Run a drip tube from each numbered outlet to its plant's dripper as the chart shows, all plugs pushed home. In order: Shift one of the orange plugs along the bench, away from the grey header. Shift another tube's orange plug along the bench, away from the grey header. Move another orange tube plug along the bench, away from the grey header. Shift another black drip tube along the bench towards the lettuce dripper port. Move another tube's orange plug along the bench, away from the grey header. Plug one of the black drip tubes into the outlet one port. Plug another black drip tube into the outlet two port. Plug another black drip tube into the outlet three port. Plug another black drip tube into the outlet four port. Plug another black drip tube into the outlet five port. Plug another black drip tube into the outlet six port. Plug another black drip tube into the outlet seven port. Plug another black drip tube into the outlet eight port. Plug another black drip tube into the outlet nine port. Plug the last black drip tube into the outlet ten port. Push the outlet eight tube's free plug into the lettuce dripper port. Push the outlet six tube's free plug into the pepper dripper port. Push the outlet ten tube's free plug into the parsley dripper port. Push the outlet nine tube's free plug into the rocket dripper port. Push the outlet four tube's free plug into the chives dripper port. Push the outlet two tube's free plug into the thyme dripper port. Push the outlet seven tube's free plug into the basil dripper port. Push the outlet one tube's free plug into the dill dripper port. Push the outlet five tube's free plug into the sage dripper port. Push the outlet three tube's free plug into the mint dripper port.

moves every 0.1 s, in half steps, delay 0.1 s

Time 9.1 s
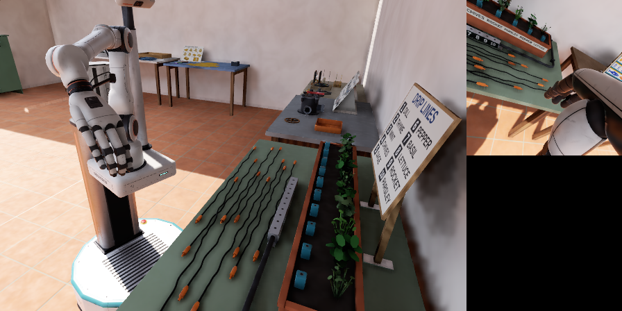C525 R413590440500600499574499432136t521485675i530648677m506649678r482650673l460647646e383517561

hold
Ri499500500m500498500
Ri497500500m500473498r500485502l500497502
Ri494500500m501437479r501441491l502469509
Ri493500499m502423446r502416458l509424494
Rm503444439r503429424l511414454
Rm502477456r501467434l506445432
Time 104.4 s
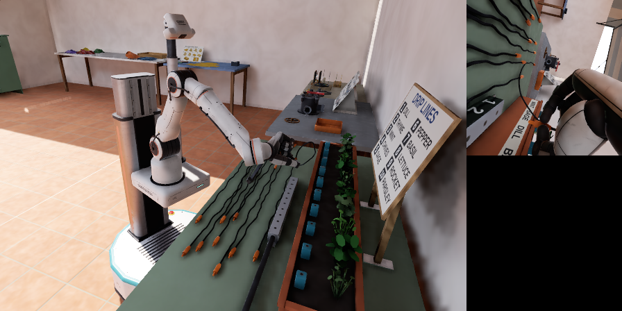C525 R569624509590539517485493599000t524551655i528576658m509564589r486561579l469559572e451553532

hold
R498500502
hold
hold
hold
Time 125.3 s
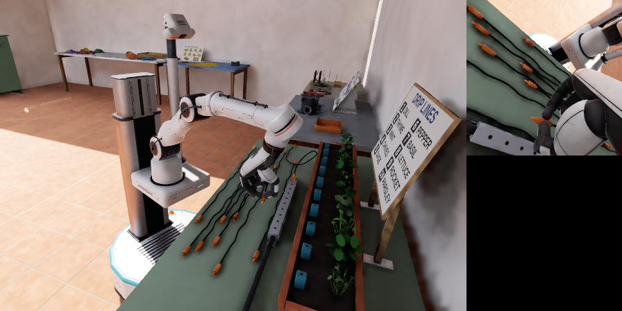C525 R532628453542591505422533553000t525558654i526584656m509564589r486561579l469560572e466572512

R553486578536514475500
R551490578537520477500
R548496573539524481500
R545498567536528483500
R542500564536530483500
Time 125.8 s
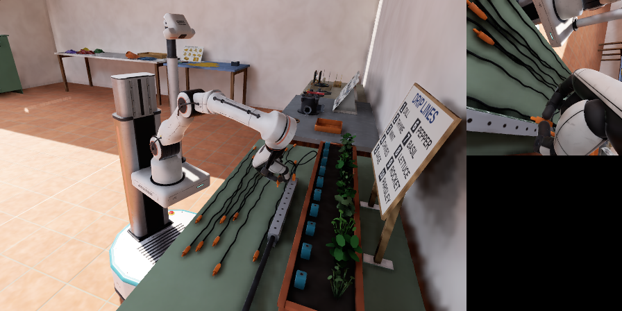C525 R548625474561576523440526576000t525558654i526584656m509564589r486561579l469560572e463568514

R538500561535530481500
R538502561533532480500
R537502559529532477500
R535502558527532477500
R533502556525530477500
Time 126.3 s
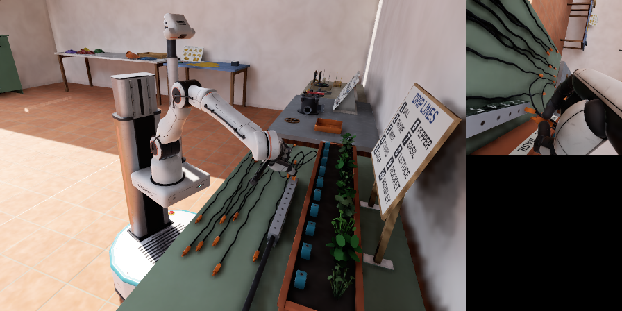C525 R561625491579557522468508594000t525558654i526584656m509564589r486561579l469560572e457561521

R529506549521528478500
R516522532513520484500
R503534515
R499526506501502496500
R498510502t501506497i501494497
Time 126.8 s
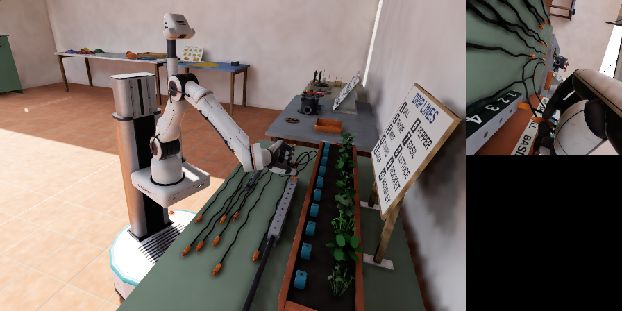C525 R567630499589544514486498599000t525558654i526584656m509564589r486561579l469560572e453556527

R498500500500500500500t501505497
Rt500504498i500496498r499501499
hold
hold
Rt501504498
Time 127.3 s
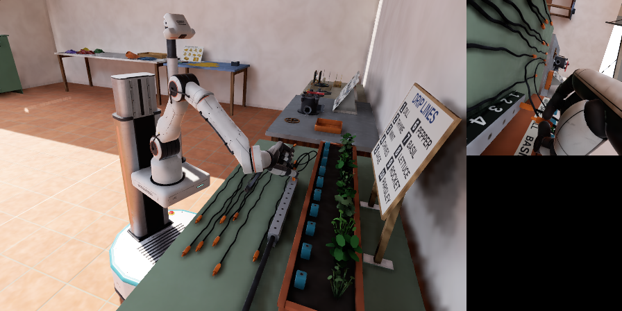C525 R567630499589544514486498599000t525558654i525584656m509564589r485561579l469560572e453556527

hold
hold
hold
hold
hold
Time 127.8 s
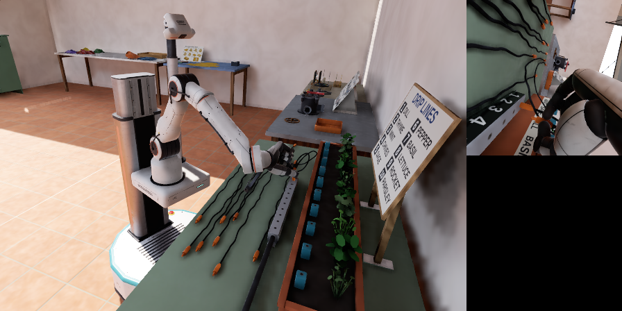C525 R567630499589544514486498599000t525558654i525584656m509564589r485561579l469560572e453556527

hold
hold
hold
hold
hold
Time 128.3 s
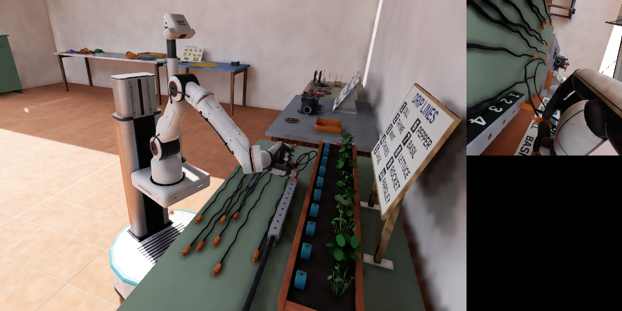C525 R567630499589544514486498599000t525558654i525584656m509564589r485561579l469560572e453556527

hold
hold
hold
R498508502
R498518502
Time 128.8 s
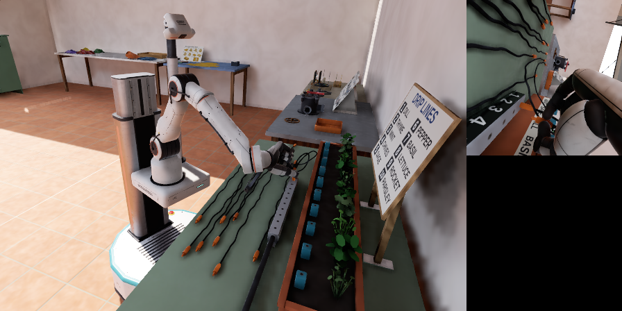C525 R567631499589544514486498599000t525558654i525584656m509564589r485561579l469560572e453556526

R498522502498500498500
R498520502
R498520502
R498520502
R498512502
